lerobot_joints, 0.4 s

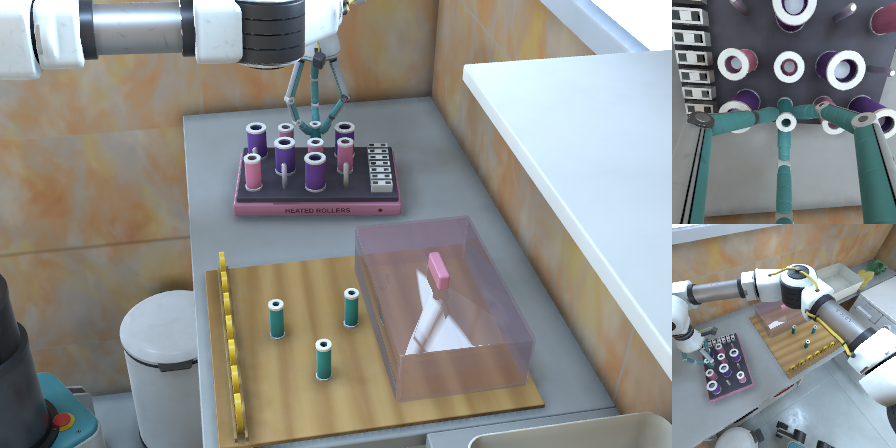R joints 89 40 -96 70 -89 82 101, 630 -224 922, -1 0 -100, -33 94 0, 15, tips 0 -13 199, 14 8 199, -12 7 199. Torso joints 391. Base. Camera -328 -1226 1678, 58 57 -58, 71 -71 0
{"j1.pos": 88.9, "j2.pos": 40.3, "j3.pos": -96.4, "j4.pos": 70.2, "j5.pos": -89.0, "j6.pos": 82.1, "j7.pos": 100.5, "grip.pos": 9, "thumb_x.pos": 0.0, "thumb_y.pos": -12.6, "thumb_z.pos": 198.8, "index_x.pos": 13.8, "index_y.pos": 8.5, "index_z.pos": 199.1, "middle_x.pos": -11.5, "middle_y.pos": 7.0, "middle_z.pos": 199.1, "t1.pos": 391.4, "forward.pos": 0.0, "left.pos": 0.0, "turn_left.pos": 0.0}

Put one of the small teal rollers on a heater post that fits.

{"j1.pos": 88.3, "j2.pos": 40.2, "j3.pos": -96.5, "j4.pos": 70.1, "j5.pos": -89.3, "j6.pos": 81.4, "j7.pos": 100.5, "grip.pos": 0, "thumb_x.pos": 1.0, "thumb_y.pos": -3.6, "thumb_z.pos": 195.8, "index_x.pos": -1.7, "index_y.pos": 1.0, "index_z.pos": 193.2, "middle_x.pos": 2.3, "middle_y.pos": 0.6, "middle_z.pos": 194.0, "t1.pos": 391.4, "forward.pos": 0.1, "left.pos": -0.1, "turn_left.pos": 0.0}
